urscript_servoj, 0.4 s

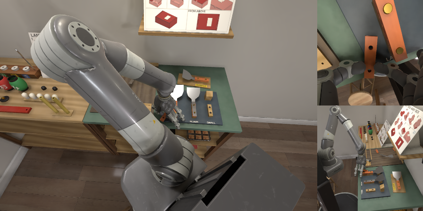R joints -29 38 -71 144 47 47 58, 302 -189 34, -5 -1 -100, -94 -34 5, 15, tips 0 -21 158, 30 106 171, 0 18 160, -30 105 170. Torso joints 734. Base. Head -40 56. Camera -5 111 771, 43 -36 -83, -64 -77 0
servoj([-0.5007, 0.6680, -1.2351, 2.5132, 0.8120, 0.8140, 1.0113])
rq_move(229)
set_thumb([0.000, -0.021, 0.158])
set_index([0.030, 0.106, 0.171])
set_middle([0.000, 0.018, 0.160])
set_ring([-0.030, 0.105, 0.170])
set_torso([0.734])
set_base([0.000, 0.000, 0.0000])
set_head([-0.6903, 0.9735])

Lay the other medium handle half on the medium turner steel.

servoj([-0.6113, 0.5881, -1.4083, 2.4979, 0.6052, 0.8773, 1.0152])
rq_move(254)
set_thumb([0.000, -0.018, 0.157])
set_middle([0.000, 0.014, 0.158])
set_base([0.000, 0.000, 0.0001])
